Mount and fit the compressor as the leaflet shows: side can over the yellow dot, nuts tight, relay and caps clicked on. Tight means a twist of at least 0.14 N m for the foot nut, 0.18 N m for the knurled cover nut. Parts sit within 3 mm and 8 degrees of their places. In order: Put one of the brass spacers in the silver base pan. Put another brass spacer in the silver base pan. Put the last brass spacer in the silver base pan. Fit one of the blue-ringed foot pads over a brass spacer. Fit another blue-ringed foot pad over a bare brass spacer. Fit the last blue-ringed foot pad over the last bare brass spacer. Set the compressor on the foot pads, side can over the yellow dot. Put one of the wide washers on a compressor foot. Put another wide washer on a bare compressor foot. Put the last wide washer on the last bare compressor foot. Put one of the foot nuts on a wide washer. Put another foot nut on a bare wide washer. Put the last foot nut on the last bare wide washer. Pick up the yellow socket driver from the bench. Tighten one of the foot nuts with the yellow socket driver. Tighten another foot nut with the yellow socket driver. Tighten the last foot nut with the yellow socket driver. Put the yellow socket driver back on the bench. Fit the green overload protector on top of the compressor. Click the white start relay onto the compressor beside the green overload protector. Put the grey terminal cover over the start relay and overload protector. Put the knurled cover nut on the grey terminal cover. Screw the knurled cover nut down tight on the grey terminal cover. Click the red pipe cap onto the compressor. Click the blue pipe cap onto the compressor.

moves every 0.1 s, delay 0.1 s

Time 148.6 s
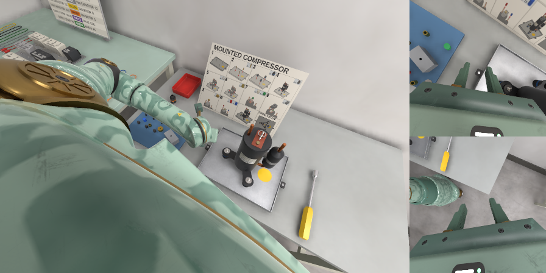C559 R636587204496594534599500510052e589518135 L493640340508586550599500484036e427570341 E544559

L484500505500480500500e502501500
L484501504499480500500
L485501503499481501500
L486501501499481501500
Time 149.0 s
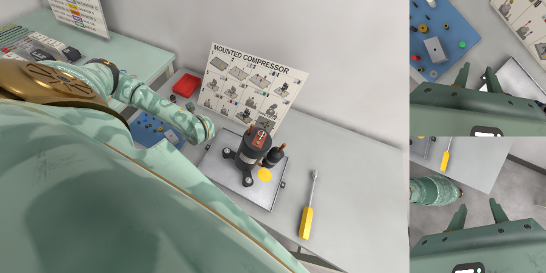C559 R636586204496594534599500510052e589518135 L487640342496587550600499509036e426570341 E544559

L487500500499480500500
L488500499499480500500
L488501498499481500500
L489500497499481500500
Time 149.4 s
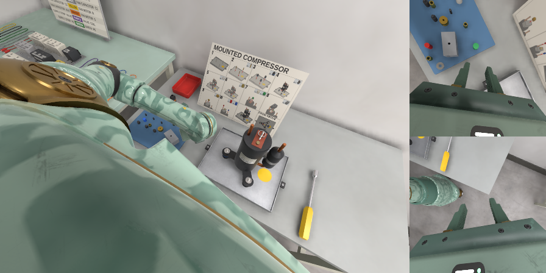C559 R636586204496594534599500510052e589518135 L481641342480587544591500540036e427571340 E544559

L490500496499480499500
L491500495499480499500
L491501495499481500500
L492500495499481500500
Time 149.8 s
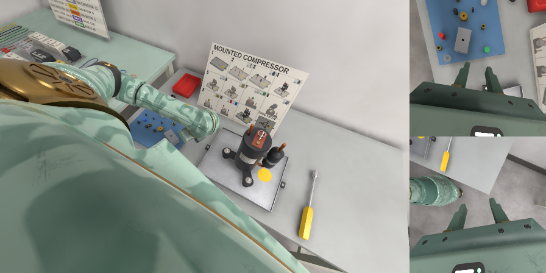C559 R636586204496594534599500510052e589518135 L477641340470588536576500565036e427572340 E544559

L492500494499480500500
L491500495500480500500
L491500495500481500500
L491500495500481500500
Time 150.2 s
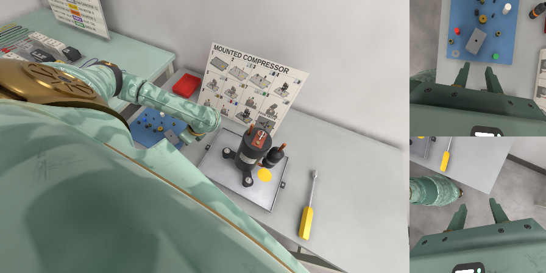C559 R636586204496594534599500510052e589518135 L473641338461589526555500584036e428571341 E544559

L491500495500480500500
L490500495500480500500
L490500495500481500500
L490501495500481500500
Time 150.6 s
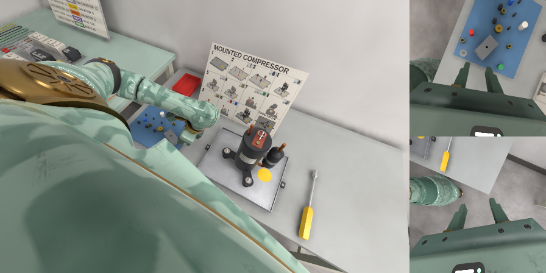C559 R636587204496594534599500510052e589518135 L470641335456589514529500596036e427570341 E544559

L490501496500480501500
L490500496499480501500
L491500496499481501500
L491500496500481501500
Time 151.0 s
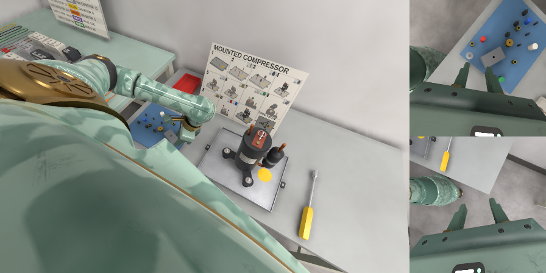C559 R636586204496594534599500510052e589518135 L466642334453588500501500600036e425568341 E544559

L490500496500481501500
L490500496499480502500
L490501496499480502500
L490501496499481502500
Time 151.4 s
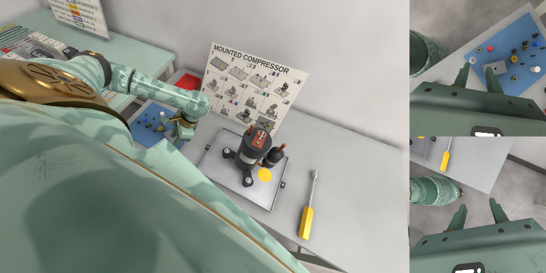C559 R636586204496594534599500510052e589518135 L462642332453587486472500596036e422565342 E544559

L490501496499481501500
L491502496499480501500
L492504496499480501500
L492506495499481502500
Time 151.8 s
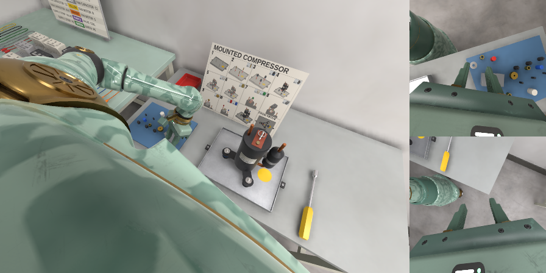C559 R636586204496594534599500510052e589518135 L458643330457586472446500584036e418562341 E544559

L495510492499484501500
L497513492499486501500
L499510494499492500500
L500504498500497500500
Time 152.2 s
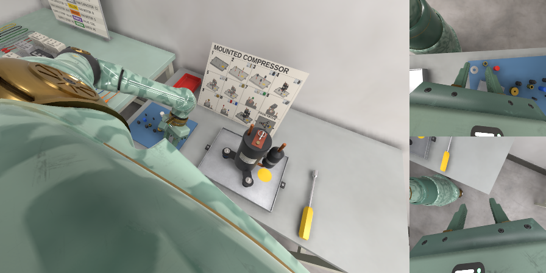C559 R636586204496594534599500510052e589518135 L456647328462584462429500570036e416562340 E544559

L500500500
hold
L499501500500500500495
L499510498
L499521497
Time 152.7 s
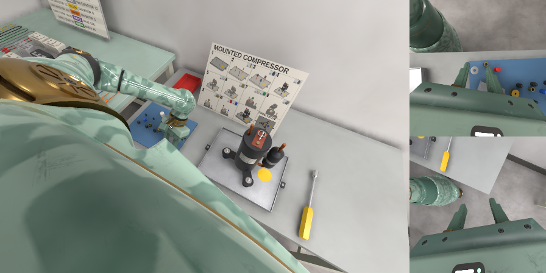C559 R636586204496594534599500510052e589518135 L456648327463585462428500569031e416563340 E544559

L499525498
L500523499
L500517500501500499500
L500511500
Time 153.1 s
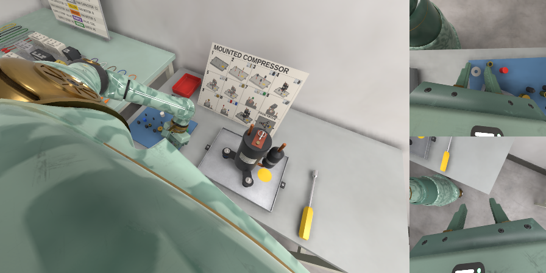C559 R636586204496594534599500510052e589518134 L456658326463584461428500569031e418568338 E544559

L500505500
hold
hold
L500500500500500500469
hold
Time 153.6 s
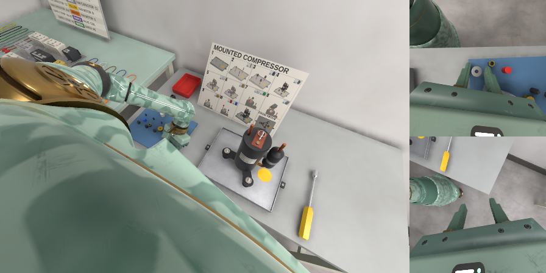C559 R636586204496594534599500510052e589518135 L456660327463585462428500569031e419570338 E544559

hold
hold
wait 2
L499492500
L499479500
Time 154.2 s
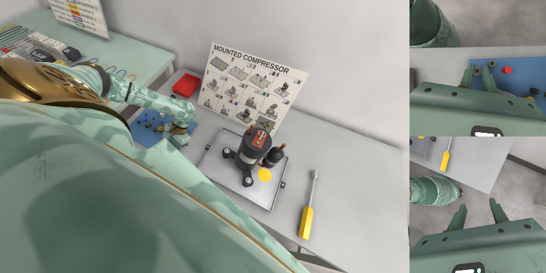C559 R636586204496594534599500510052e589518135 L456660326463585462428500569021e419570338 E544559

L499470500
L500468499
L500476500
L500488500
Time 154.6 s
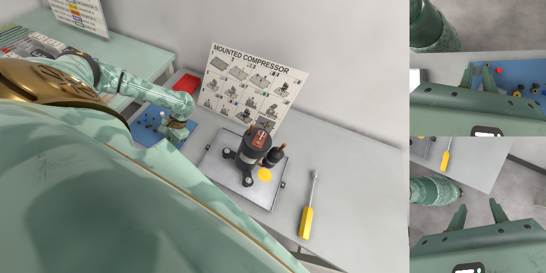C559 R636586204496594534599500510052e589518135 L456648326464585462428500569021e415563339 E544559

hold
hold
hold
L511493501500498500500
L524487503500496500500
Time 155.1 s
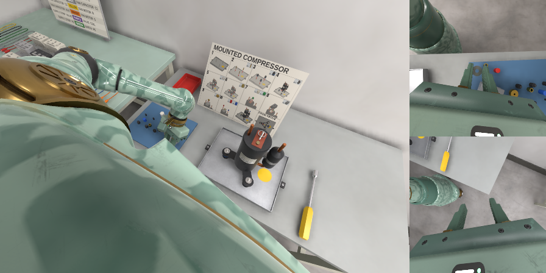C559 R636586204496594534599500510052e589518135 L456647327463585462428500569021e415562340 E544559

L539488504500493500500
L547492504500491500500
L552495505500490500500
L553496506500490500500
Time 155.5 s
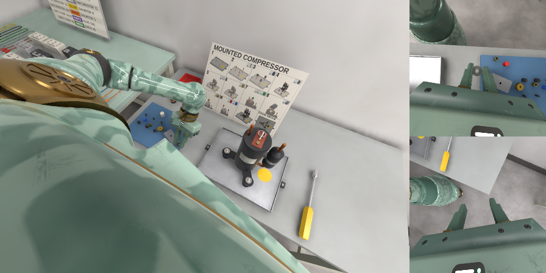C559 R636586204496594534599500510052e589518135 L467643328466585459423500564021e423565342 E544559

L553497506500490500500
L553497507500490499500
L552497509500490499500
L552497510501490499500
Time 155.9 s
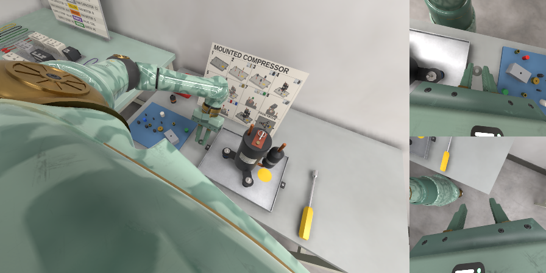C559 R636586204496594534599500510052e589518135 L492641331473584454413500550021e440570345 E544559

L552498511501491500500
L553498511501491500500
L553497509501491499500
L553497506501490499500
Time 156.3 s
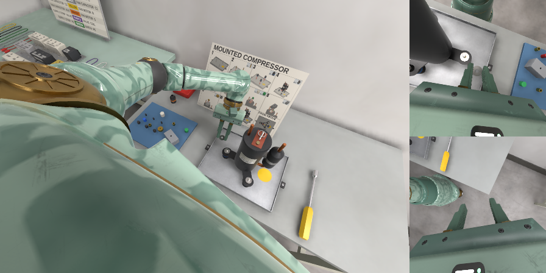C559 R636586204496594534599500510052e589518134 L514640335479584450407499538021e460572344 E544559

L553497501501489499500
L553497497501488499500
L552498492501487499500
L549500488501487499500
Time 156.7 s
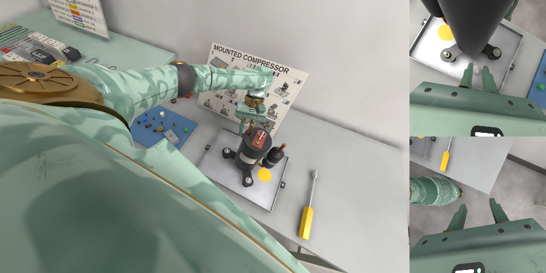C559 R636586204496594534599500510052e589518134 L537639336487584448403500523021e479571339 E544559

L538505487501490499500
L525510489501493499500
L512509494
L504504498
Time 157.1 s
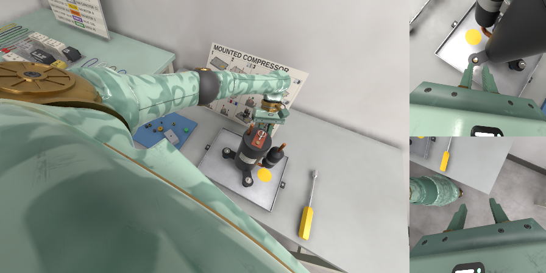C559 R636587204496594534599500510052e589518135 L553640331495584447400500509021e494570331 E544559

hold
hold
L498501493
L497501486
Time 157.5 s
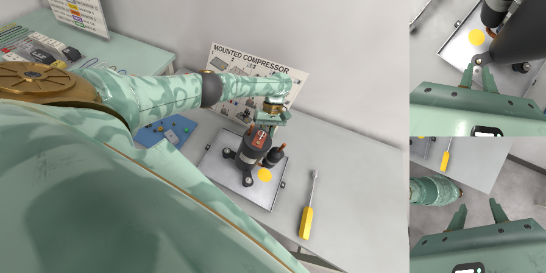C559 R636587204496594534599500510052e589518135 L554641330496585447400500508021e495570330 E544559

L496502483
L496502485
L498502491
L499502496
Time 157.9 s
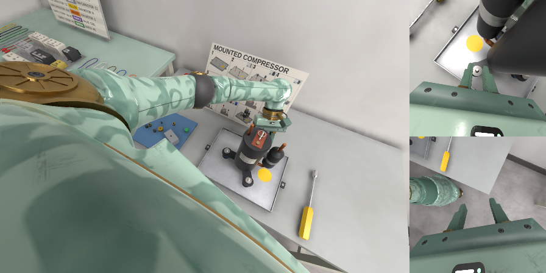C559 R636586204496594534599500510052e589518135 L553642324496585447400500508021e490573332 E544559

hold
L500502500
L500502500
L500503500
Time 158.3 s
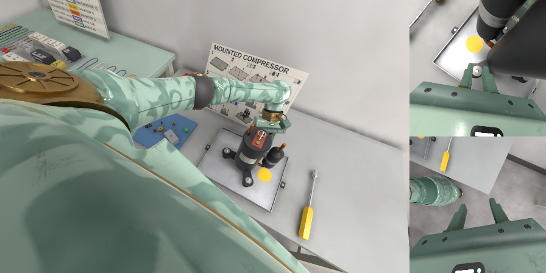C559 R636586204496594534599500510052e589518135 L553643323496585447400500508021e490573332 E544559

L500504500
L500504500
hold
L499501500
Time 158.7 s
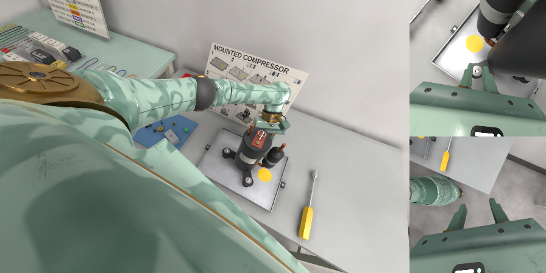C559 R636586204496594534599500510052e589518135 L553645323496585447400500508021e491574331 E544559

hold
L500500500
hold
hold
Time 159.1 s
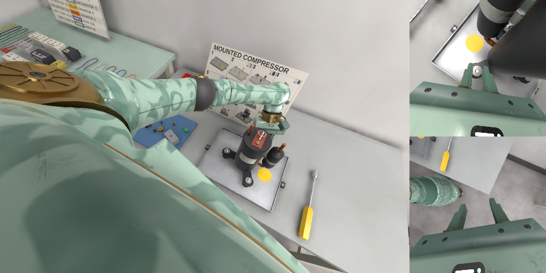C559 R636586204496594534599500510052e589518135 L553645323496585447400500508021e491574331 E544559

L500502500
L500504500
L500506500
L500505500
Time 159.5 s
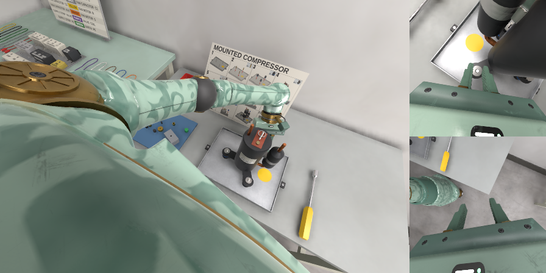C559 R636586204496594534599500510052e589518135 L553646324496585447400500508021e491574330 E544559

L500503499
hold
hold
hold
L500500500500499500515
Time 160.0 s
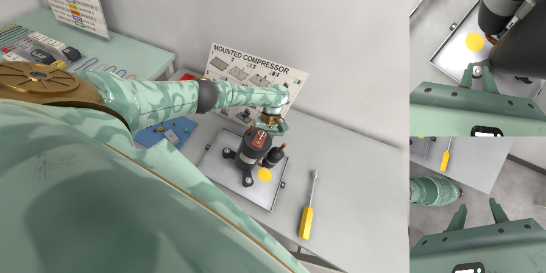C559 R636586204496594534599500510052e589518135 L553648323496585447400500508021e492575329 E544559

hold
L499500500500500500500
hold
L499493500
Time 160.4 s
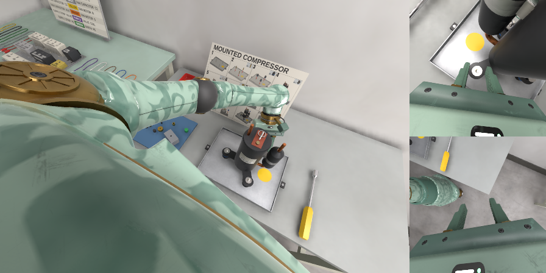C559 R636587204496594534599500510052e589518135 L553648323496585447400500507036e492575329 E544559

L500482500
L495477509500498500492
L486482523500493500500
L474491532499490500500
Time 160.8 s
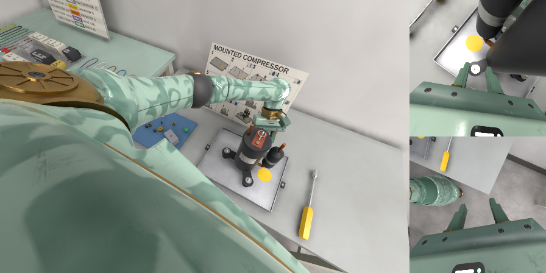C559 R636587204496594534599500510052e589518135 L552641326497585448400500505036e488573333 E544559

L465499532499489500500
L457502524499489500500
L452502512499490500500
L448501503499491500500
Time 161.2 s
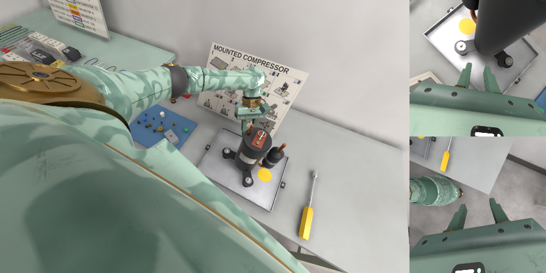C559 R636587204496594534599500510052e589518134 L536640337506585447401500489028e472573341 E544559

L447501496499492500500
L447501492499493500500
L447500489499494500500
L448500488499495500500
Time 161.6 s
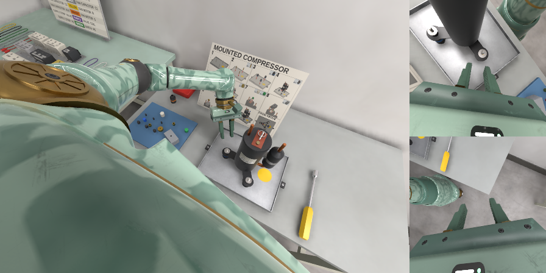C559 R636586204496594534599500510052e589518134 L515641336512585448403501478028e445572344 E544559

L448500487499494500500
L448500488498494501500
L448500489499494500500
L448501490499493500500
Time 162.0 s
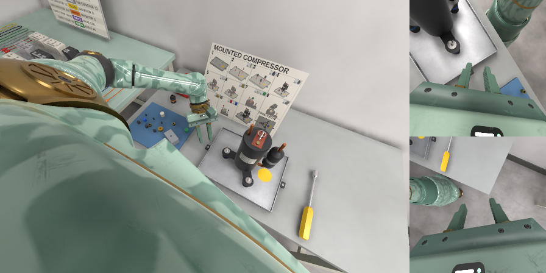C559 R636586204496594534599500510052e589518135 L493641331517584449405500469028e423565342 E544559

L447501491499493500500
L448501493499492500500
L448501495500492501500
L448503496500491501500
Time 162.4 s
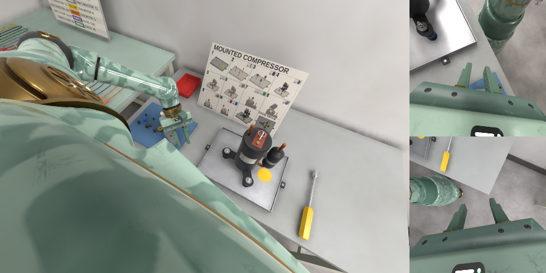C559 R636586204496594534599500510052e589518135 L471641328522584451409501459028e406552337 E544559

L449506497500491500500
L456511499500492500500
L468515501500494500500
L481514500
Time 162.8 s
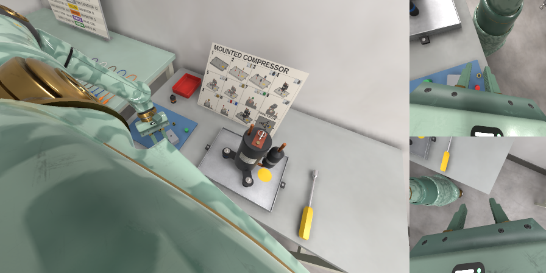C559 R636586204496594534599500510052e589518135 L453643327527585454414500449028e399539334 E544559

L493508500500499501500
L498502500
hold
hold
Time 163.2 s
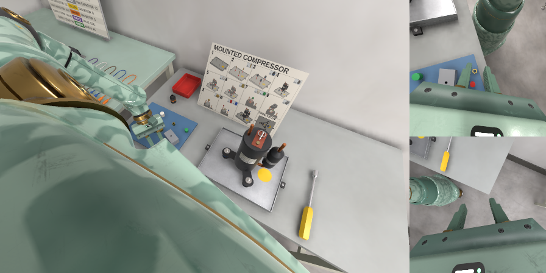C559 R636586204496594534599500510052e589518135 L448647327528585455415500447028e398539334 E544559

L501510501500500500495
L501521502
L500525501
L500522500
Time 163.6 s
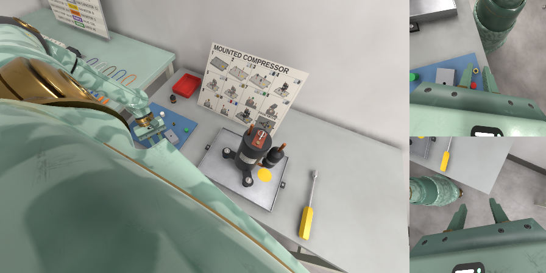C559 R636586204496594534599500510052e589518135 L448653327528585455415500447023e399543334 E544559

L500516500
L500510500
L500505500
hold
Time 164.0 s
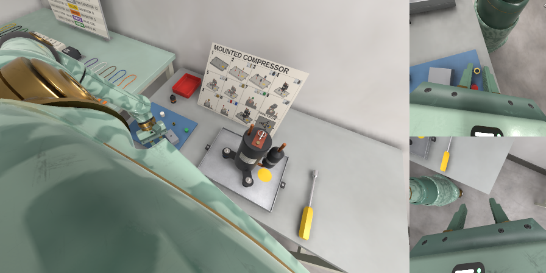C559 R636586204496594534599500510052e589518135 L448659327528585455415500447023e401550334 E544559

hold
L500500500500499500477
hold
hold
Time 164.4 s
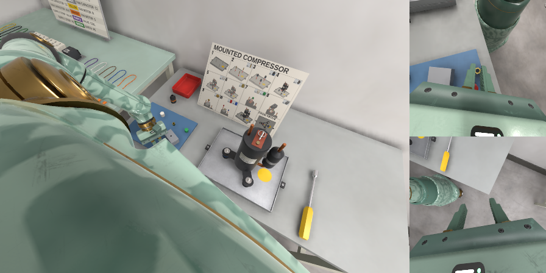C559 R636586204496594534599500510052e589518135 L448659328528585455416500446012e401550334 E544559

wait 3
L500497500
L500485500
L500473500
L499468500
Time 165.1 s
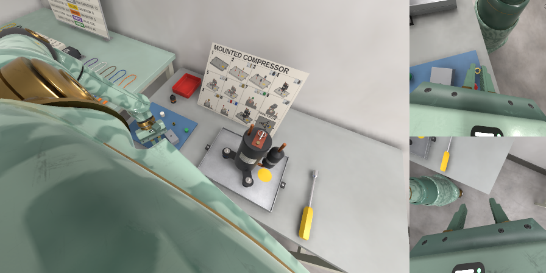C559 R636586204496594534599500510052e589518134 L448655327528585456416500446012e400548334 E544559

L500471499
L500482500
L500493500
hold
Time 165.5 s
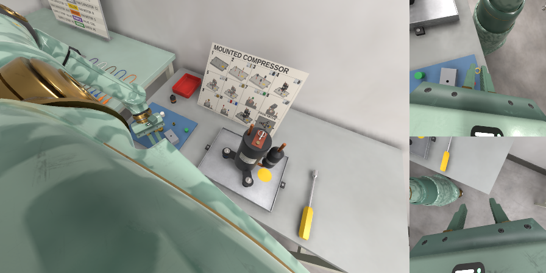C559 R636587204496594534599500510052e589518135 L448646328528585455416500446012e398538334 E544559

hold
L511494499500502500500
L524488499500505500500
L537487500500507500500
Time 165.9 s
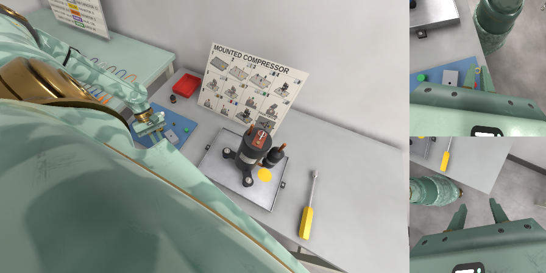C559 R636586204496594534599500510052e589518135 L451644327528585455415500448012e398538334 E544559

L545491501500508499500
L550495502500509500500
L551497503500509500500
L552497505501508500500
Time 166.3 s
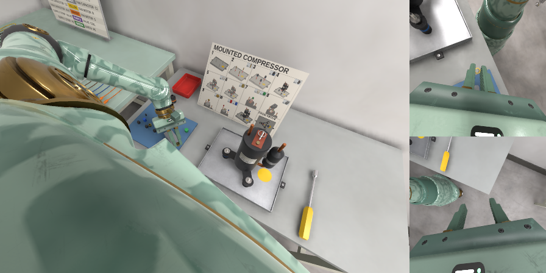C559 R636586204496594534599500510052e589518135 L470641328522585451409500458012e403548336 E544559

L551497505501508499500
L551498506501508499500
L551498507500508500500
L551498508500507500500
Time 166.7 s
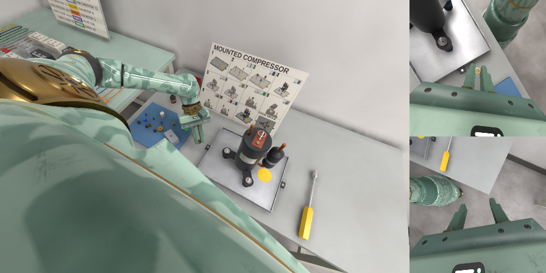C559 R636586204496594534599500510052e589518135 L492640330517585449405500469012e416563340 E544559

L551498509501507500500
L551498509501507500500
L551498508501508500500
L551498505501508499500
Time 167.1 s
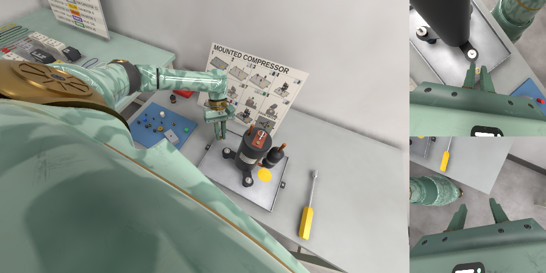C559 R636586204496594534599500510052e589518135 L513639334511584447402500480012e438572343 E544559

L551497503501508499500
L550496499501509500500
L550496495501510500500
L549498491501511499500
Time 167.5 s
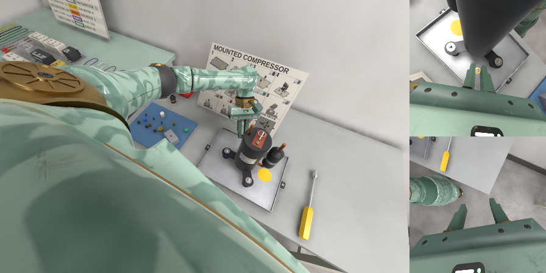C559 R636586204496594534599500510052e589518134 L535638334504584447400500493012e463574342 E544559

L546500488501510499500
L536504487501508500500
L524509487501505500500
L512508492
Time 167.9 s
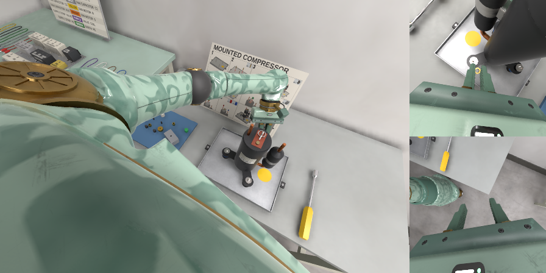C559 R636587204496594534599500510052e589518135 L552639330496584447400500506012e488572334 E544559

hold
hold
hold
L499501495
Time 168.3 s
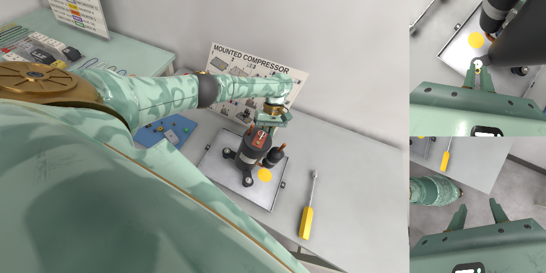C559 R636586204496594534599500510052e589518134 L554640328496585447400500507012e492572331 E544559

L498503490
L496504488
L496503489
L498502493
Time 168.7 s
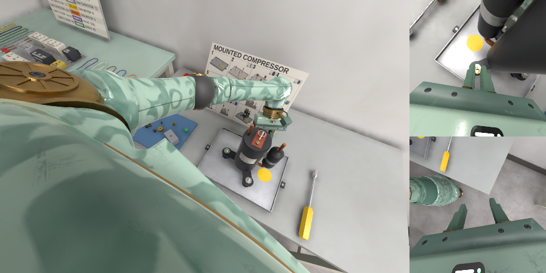C559 R636587204496594534599500510052e589518135 L553642325496585447400500507012e490573332 E544559

L499502498
L499502500
L500503500
L500504500
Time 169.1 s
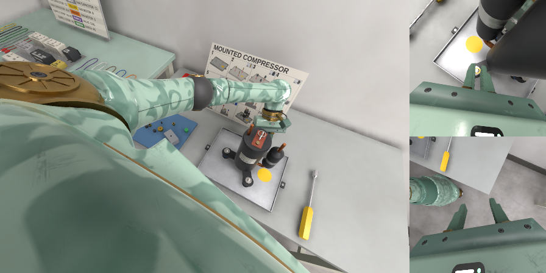C559 R636587204496594534599500510052e589518135 L553643324496585447400500507012e489574331 E544559

L500504500
L500505500
L500505500
hold
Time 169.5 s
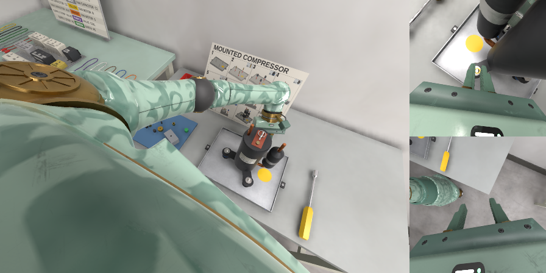C559 R636587204496594534599500510052e589518135 L553645323496585447400500507012e490575330 E544559

L500501500
hold
hold
L500501499
L500502499
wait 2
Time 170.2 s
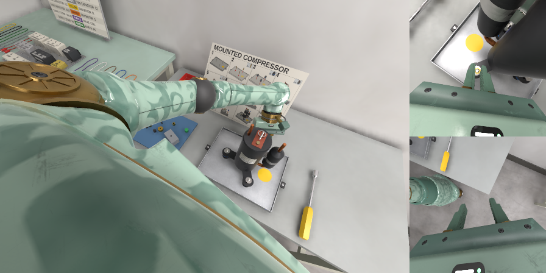C559 R636586204496594534599500510052e589518135 L553646324496585447400500507012e491575330 E544559

hold
L499503499500500500516
hold
hold
L500499500
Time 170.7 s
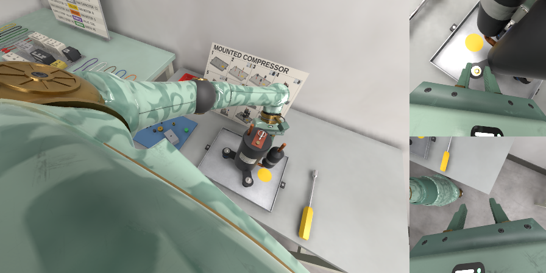C559 R636587204496594534599500510052e589518135 L553646323496585447400500507028e491575329 E544559

L499493501
L497483504
L489479511500499500500
L474484520500497500500
